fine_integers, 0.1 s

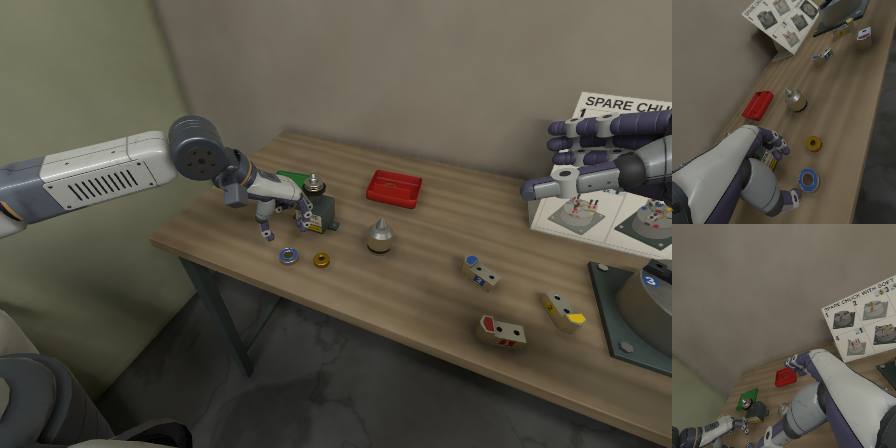R 420 -43 1183, 21 89 -42, 98 -22 1, 96, tips 15 -12 123, 21 106 124, 4 106 125, -13 107 122, -28 104 102. L 467 298 921, 0 0 -100, -82 58 0, 49, tips 15 -15 124, 24 -79 126, 6 -79 125, -10 -40 66, -21 -39 60. Camera 125 35 1319, 67 31 -67, 42 -91 0
42031,-4295,118343,-17126,-13792,-11111,9600,1493,-1201,12307,2112,10563,12425,394,10632,12533,-1256,10667,12163,-2815,10435,10224,46738,29817,92063,14481,-27878,-55,4902,1489,-1492,12437,2380,-7894,12572,625,-7894,12526,-977,-4013,6569,-2147,-3884,6001

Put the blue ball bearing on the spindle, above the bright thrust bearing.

42073,-4316,118326,-17130,-13789,-11112,9600,1492,-1200,12307,2112,10562,12425,393,10631,12533,-1256,10666,12164,-2816,10434,10224,46454,29826,89197,13247,-28487,-49,4926,1518,-1530,12442,2335,-7843,12570,567,-7867,12523,-982,-4009,6550,-2105,-3931,5971
